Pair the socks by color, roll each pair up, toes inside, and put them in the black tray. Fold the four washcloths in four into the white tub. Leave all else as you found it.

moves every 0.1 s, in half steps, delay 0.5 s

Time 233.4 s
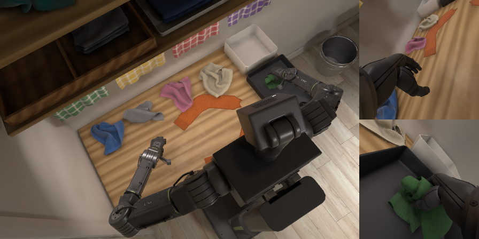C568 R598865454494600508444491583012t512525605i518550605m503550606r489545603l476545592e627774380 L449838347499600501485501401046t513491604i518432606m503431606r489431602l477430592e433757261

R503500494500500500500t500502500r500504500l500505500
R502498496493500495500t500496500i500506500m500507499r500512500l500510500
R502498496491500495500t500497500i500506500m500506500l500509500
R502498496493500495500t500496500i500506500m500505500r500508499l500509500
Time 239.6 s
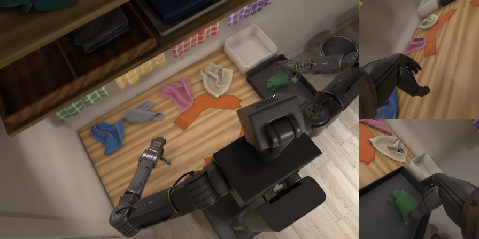C568 R604834444500600500436500577081t513490603i518589604m503590606r489590603l476588586e645731390 L450838347499600501485501401046t513491604i518432606m503431606r489431602l477430592e433757261

R444504433498536498500t500511500i500490500m500488500r500488500l500488502e494516503 L459500493500516500500t500498499m500502499
R442506434500536500500t500512500i500489500m500488500r500488500l500485501e489524509 L459500493500516500500t500493499i500505499m500503499
R444508435500536500500t500509500i500495500m500494500r500495500l500494500e480530516 L458500495500518500500t500499500i500501500m500501500
R444510435500536500500t500502500i500495500m500495500r500495500l500496500e473536521 L458502495500518500500i500499500
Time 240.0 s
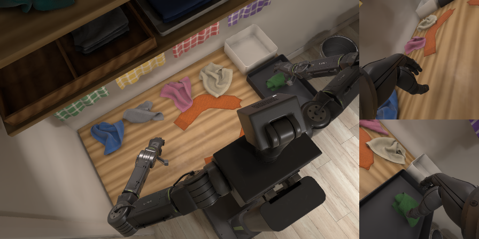C568 R599833439499600501444498583063t513501605i518576606m503578606r490578602l477579590e644729390 L446838347499600500481500402035t513485605i518437606m504438606r489437602l477436592e432755261

R444514435500536500500t500499500i500498500m500499500l500497500e467542524 L460502495500518500500m500499500
R446518435500536500500t500505499i500494499m500497499l500497500e459552525 L460500495502516500500i500499500
R448522435500536502500t500502500i500499500m500499500 L461500493502516500500
R450526433500536502500t500504499i500498499m500498499 L463500493500516500500
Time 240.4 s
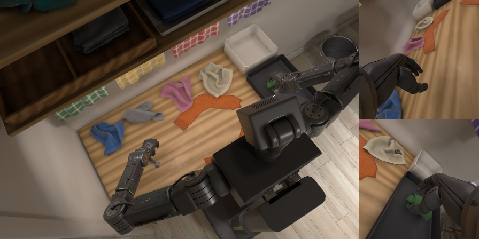C568 R589834428500600500463500593035t513515605i518563606m503563606r490563602l477565592e644731391 L439838346500600500472500404025t513480604i518442605m504441605r489440602l477438592e430752263

R450530435500536500500t500499500i500502500m500501500 L467500494500516500500
R452536436500536500500t500499500m500501500 L474500495500512500500
R450542433498534500500t500499500m500501500e405558533 L480500496500508500500
R454542436496528503500e349516566
